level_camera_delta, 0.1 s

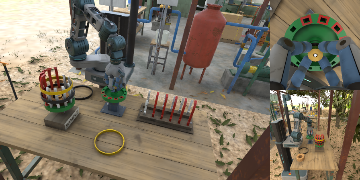R -63 541 809, 0 100 0, -96 0 29, 26, tips 0 -22 157, 23 0 157, 0 23 157, -23 0 157. Base. Camera 714, 6 56 83, 99 -10 0

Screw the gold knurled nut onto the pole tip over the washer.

R499501499500496500502t500498500i502500500m500502500r498500500 B500500500
